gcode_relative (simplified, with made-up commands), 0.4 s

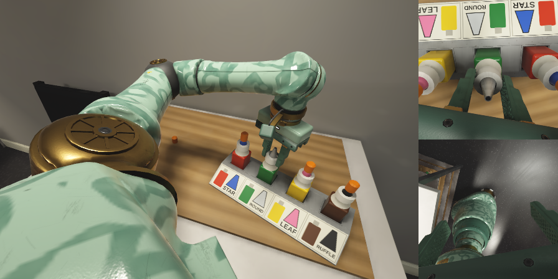R 366 -319 267, 0 1 -100, -22 -98 -1, 110. L 413 311 127, 0 0 -100, -17 99 0, 34. Base. Head 63 42. Camera 113 74 496, 33 66 -67, 89 -45 0

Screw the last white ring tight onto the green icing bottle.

T2 G91 G1 X-0.1 Y-0.1 Z0.0 A0.0 B0.3 C-45.8 S26.2
